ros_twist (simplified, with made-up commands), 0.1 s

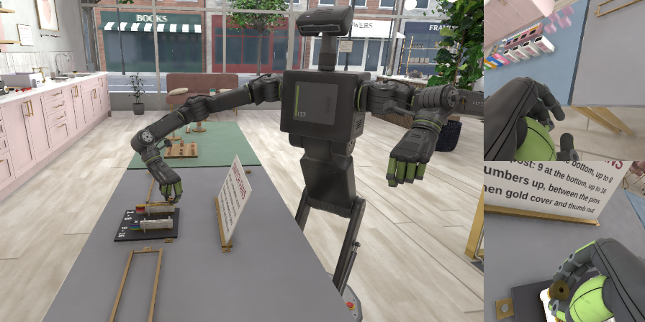R 519 -317 65, 0 0 -100, -7 100 0, 17, tips 16 29 124, 24 62 126, 6 61 124, -10 43 56, -22 42 51. L 429 371 266, 1 0 -100, -98 19 -1, 8, tips 17 -30 107, 18 -64 108, 7 -43 74, -10 -40 66, -22 -39 60. Base. Camera 1218 489 561, -77 -56 -32, -59 81 2

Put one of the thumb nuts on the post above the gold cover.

right_twist: {linear: {x: -0.008, y: -0.002, z: -0.001}, angular: {x: -0.01, y: 0.01, z: -1.81}}
right_gripper: {position: 0.002}
right_thumb: {thumb_x: 0.000, thumb_y: 0.000, thumb_z: 0.000}
right_index: {index_x: 0.000, index_y: 0.000, index_z: 0.000}
right_middle: {middle_x: 0.000, middle_y: 0.000, middle_z: 0.000}
right_ring: {ring_x: 0.000, ring_y: 0.000, ring_z: 0.000}
right_little: {little_x: 0.000, little_y: 0.000, little_z: 0.000}
left_twist: {linear: {x: 0.000, y: 0.000, z: 0.000}, angular: {x: 0.00, y: 0.00, z: 0.00}}
left_gripper: {position: 0.008}
left_thumb: {thumb_x: 0.000, thumb_y: 0.000, thumb_z: 0.000}
left_index: {index_x: 0.000, index_y: 0.000, index_z: 0.000}
left_middle: {middle_x: 0.000, middle_y: 0.000, middle_z: 0.000}
left_ring: {ring_x: 0.000, ring_y: 0.000, ring_z: 0.000}
left_little: {little_x: 0.000, little_y: 0.000, little_z: 0.000}
cmd_vel: {linear: {x: 0.000, y: 0.000}, angular: {z: 0.00}}
